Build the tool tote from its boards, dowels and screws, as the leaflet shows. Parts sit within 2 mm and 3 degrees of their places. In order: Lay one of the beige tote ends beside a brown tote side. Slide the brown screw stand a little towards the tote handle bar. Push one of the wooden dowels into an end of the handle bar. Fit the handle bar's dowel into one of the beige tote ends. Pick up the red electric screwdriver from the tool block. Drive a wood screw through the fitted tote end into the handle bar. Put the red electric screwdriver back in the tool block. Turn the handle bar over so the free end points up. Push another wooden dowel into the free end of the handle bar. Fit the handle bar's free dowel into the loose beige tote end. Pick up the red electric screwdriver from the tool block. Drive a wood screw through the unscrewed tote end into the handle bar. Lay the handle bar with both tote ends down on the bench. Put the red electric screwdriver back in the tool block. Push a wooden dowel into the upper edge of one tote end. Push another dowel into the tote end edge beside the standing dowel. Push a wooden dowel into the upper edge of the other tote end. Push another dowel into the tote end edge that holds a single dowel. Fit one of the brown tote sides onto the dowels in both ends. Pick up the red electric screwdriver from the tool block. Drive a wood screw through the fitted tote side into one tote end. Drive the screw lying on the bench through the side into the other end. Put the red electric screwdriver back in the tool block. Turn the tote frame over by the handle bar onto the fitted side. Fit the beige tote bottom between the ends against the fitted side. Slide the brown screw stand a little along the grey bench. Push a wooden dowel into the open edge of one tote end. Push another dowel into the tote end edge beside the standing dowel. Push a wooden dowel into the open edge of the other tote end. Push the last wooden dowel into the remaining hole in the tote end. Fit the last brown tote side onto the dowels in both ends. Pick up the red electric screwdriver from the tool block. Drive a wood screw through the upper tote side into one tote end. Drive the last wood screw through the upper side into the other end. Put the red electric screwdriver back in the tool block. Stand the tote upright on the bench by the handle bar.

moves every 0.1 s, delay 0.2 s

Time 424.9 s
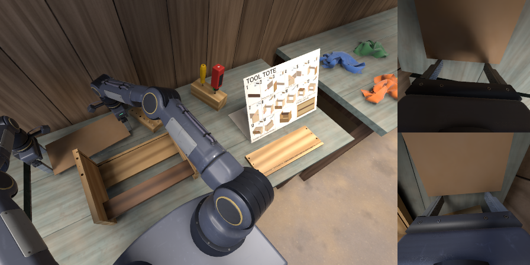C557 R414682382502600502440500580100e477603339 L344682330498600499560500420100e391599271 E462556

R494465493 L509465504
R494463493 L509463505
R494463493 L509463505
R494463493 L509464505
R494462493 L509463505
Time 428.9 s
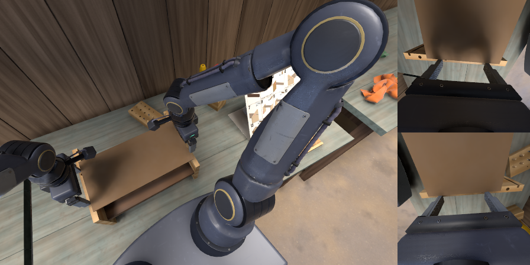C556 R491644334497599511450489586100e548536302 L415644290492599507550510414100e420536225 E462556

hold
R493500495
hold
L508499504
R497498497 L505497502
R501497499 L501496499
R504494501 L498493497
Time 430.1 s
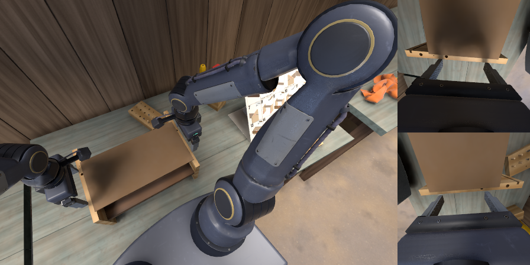C556 R492642335494599510450488586100e550535299 L414642289494599510550511414100e419535221 E462556

R500497499 L500497499
R501488499 L500487499
R501479499500501500500 L500478498500499499500
R501474501500504500500 L496480495496496495500
R501475505499509500500 L490490490491492490500
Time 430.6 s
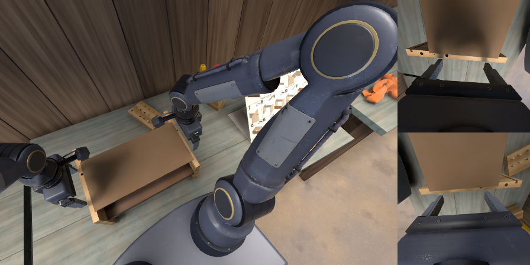C556 R493639335494599510450488586100e551535295 L413639289495599510550511414100e420535218 E462556

R502480511498517501500 L486503487487487484500
R504485516497524501500 L486510484484483479500
R506486518497529501500 L490511483484481476500
R507486518497531500500 L496508484486481475500
R508486517497532500500 L501504486488482476500
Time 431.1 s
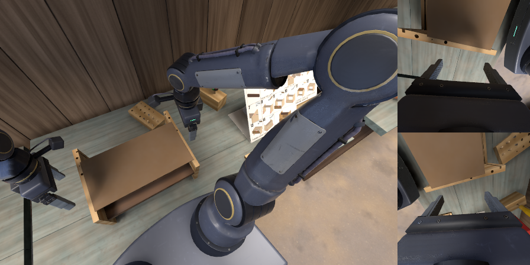C556 R494628340496600508477491597100e552535293 L408637283522597491566478428100e413539226 E462556

R508486517497531500500 L503500490491484478500
R509485518497532500500 L504498493493485481500
R509485517498531500500 L504497496495487484500
R510485516498531500500 L505495497496486482500
R510485515497531500500 L506494498496482479500
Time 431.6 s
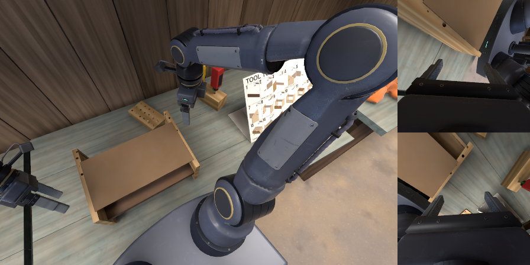C556 R498621350499600504534496594100e551535296 L408638278561578487567440456100e403546231 E462556

R509487513498527500500 L505492500497479477500
R508489511498523500500 L504491501499477476500
R506491507499517500500 L501490502501475476500
R504494504499511500500 L497490502502474477500
R503497501 L493492501503472479500e488509487
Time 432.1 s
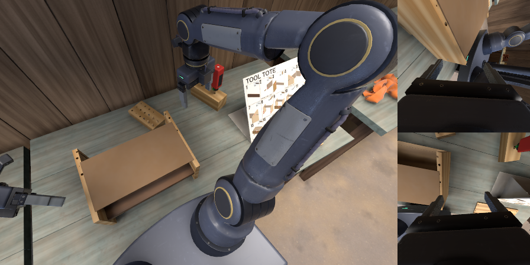C556 R502614358500600500575500566100e550535298 L410635278587547512549415481100e394552227 E462556

L489494500504471480500
L486496497505470482500
L482499493506470484500
L479503487506468486500
L476507480506468488500
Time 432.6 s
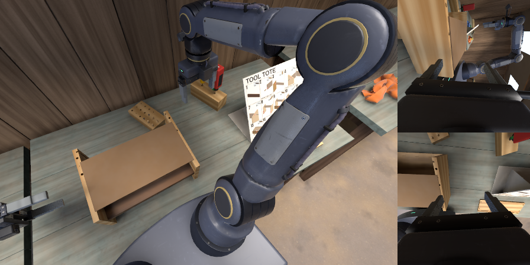C556 R503613358500600499579500561100e550535299 L405632278579512559521402493100e388557218 E462556

L475510473505468490500
L475513466505467491500
L476517457504466493500
L477521450503466495500
L481521449501470497500
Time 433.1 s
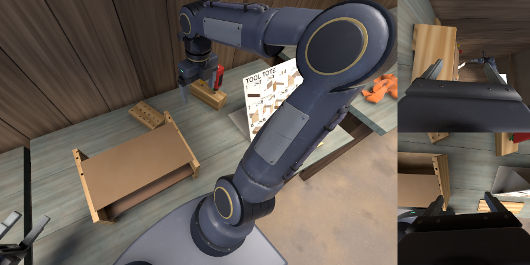C556 R503613358500600499579500561100e550536299 L391637264532492595505401490100e382565203 E462556

L486518453501475498500
L492514464500482499500
L495509477500489500500e502511477
L498504489500495500500e503505484
hold
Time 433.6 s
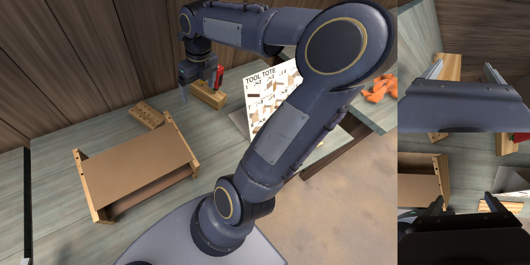C556 R503613359500600499579500561100e550536299 L383647241486490598506401491100e379576187 E462556

L501499500500500500500
hold
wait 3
L501500501
hold
hold
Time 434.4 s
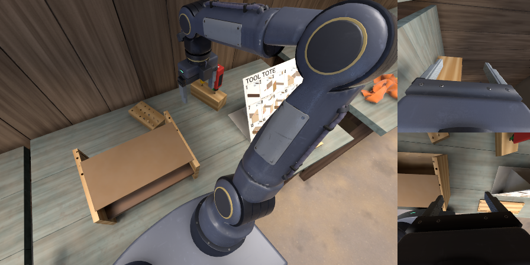C556 R503613359500600499579500561100e550536299 L383648240483490598506401491100e380576186 E462556

L501499499
hold
B499498500
B497491500
R502499500500501500500 B494481500
B491470500
B489460500
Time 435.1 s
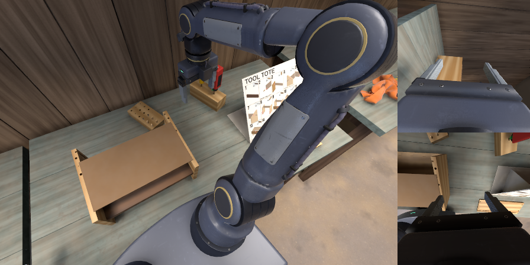C556 R503613359500600500579500561100e550536299 L383648240483490598506401491100e380577186 E463556

B486453500
B484446500
B482440500
B481436499
B480434499
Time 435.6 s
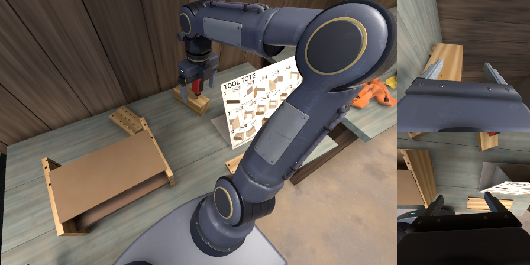C556 R503613359500600500580500560100e551536299 L383648240483490598506401491100e380576186 E462556

B480433500
B481435500
B482439500
B483444500
B484449500
